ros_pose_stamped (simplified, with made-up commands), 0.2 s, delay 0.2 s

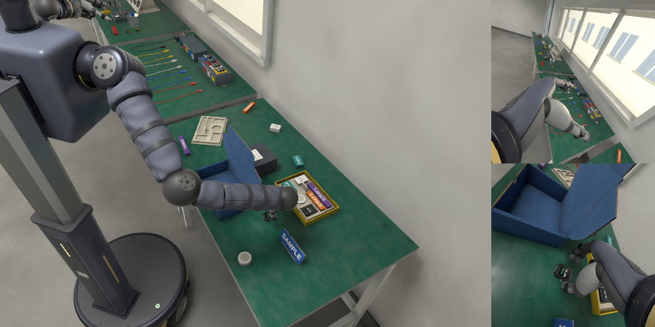R 168 -624 846, 2 1 -100, 90 43 2, 52, tips 15 13 124, 24 80 125, 7 80 125, -10 40 66, -21 39 60. L 513 150 1319, 64 -58 -50, -72 -69 -11, 96, tips 15 12 123, 23 -106 124, 6 -106 125, -10 -40 67, -21 -39 60. Base. Camera -530 -760 1753, 68 22 -69, 32 -95 1
right_pose: {position: {x: 0.1676, y: -0.6239, z: 0.8459}, orientation: {x: 0.533, y: 0.846, z: 0.008, w: 0.007}}
right_gripper: {position: 0.0521}
right_thumb: {thumb_x: 0.0153, thumb_y: 0.0130, thumb_z: 0.1243}
right_index: {index_x: 0.0237, index_y: 0.0802, index_z: 0.1252}
right_middle: {middle_x: 0.0065, middle_y: 0.0800, middle_z: 0.1251}
right_ring: {ring_x: -0.0098, ring_y: 0.0401, ring_z: 0.0660}
right_little: {little_x: -0.0211, little_y: 0.0388, little_z: 0.0598}
left_pose: {position: {x: 0.5128, y: 0.1501, z: 1.3192}, orientation: {x: 0.787, y: -0.364, z: 0.475, w: 0.150}}
left_gripper: {position: 0.0960}
left_thumb: {thumb_x: 0.0151, thumb_y: 0.0123, thumb_z: 0.1230}
left_index: {index_x: 0.0232, index_y: -0.1055, index_z: 0.1243}
left_middle: {middle_x: 0.0059, middle_y: -0.1061, middle_z: 0.1253}
left_ring: {ring_x: -0.0098, ring_y: -0.0403, ring_z: 0.0665}
left_little: {little_x: -0.0215, little_y: -0.0393, little_z: 0.0601}
base: {forward: 0.0000, left: 0.0000, turn_left: 0.000}

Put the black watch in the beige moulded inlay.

right_pose: {position: {x: 0.1676, y: -0.6241, z: 0.8212}, orientation: {x: 0.533, y: 0.846, z: 0.009, w: 0.007}}
right_gripper: {position: 0.0519}
right_thumb: {thumb_x: 0.0154, thumb_y: 0.0131, thumb_z: 0.1243}
right_index: {index_x: 0.0238, index_y: 0.0801, index_z: 0.1251}
right_middle: {middle_x: 0.0065, middle_y: 0.0801, middle_z: 0.1250}
right_ring: {ring_x: -0.0099, ring_y: 0.0401, ring_z: 0.0661}
right_little: {little_x: -0.0209, little_y: 0.0389, little_z: 0.0599}
left_pose: {position: {x: 0.5131, y: 0.1499, z: 1.3191}, orientation: {x: 0.787, y: -0.364, z: 0.475, w: 0.150}}
left_thumb: {thumb_x: 0.0150, thumb_y: 0.0119, thumb_z: 0.1231}
left_index: {index_x: 0.0226, index_y: -0.1056, index_z: 0.1243}
left_middle: {middle_x: 0.0055, middle_y: -0.1062, middle_z: 0.1253}
left_ring: {ring_x: -0.0100, ring_y: -0.0401, ring_z: 0.0667}
left_little: {little_x: -0.0213, little_y: -0.0394, little_z: 0.0601}
